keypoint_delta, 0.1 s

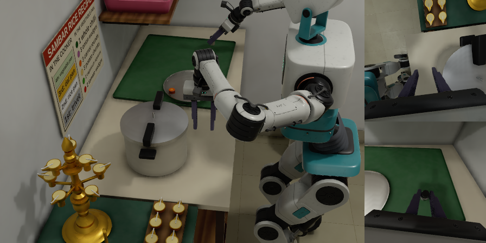R 117 1087 2012, -58 77 27, 42 0 91, 28. L 49 982 1217, 0 100 0, -99 0 13, 46. Base. Camera 1190, -2 62 78, 100 3 0

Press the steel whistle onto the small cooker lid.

R484486452507500505479500456 L500500500 B500500500
